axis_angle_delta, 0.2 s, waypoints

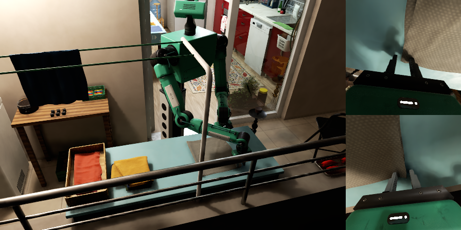R 664 -71 822, 4 8 -100, 39 91 9, 35. L 400 49 819, 4 10 -99, -41 -91 -11, 35. Base. Camera 1314 -1116 2013, -64 50 -58, 61 79 1

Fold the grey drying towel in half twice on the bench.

right position: 0.4 0.7 0.0
left position: 0.3 0.7 0.0; rotation: 0.99 -0.14 -0.02 0.4
base: 0.0 0.0 0.0
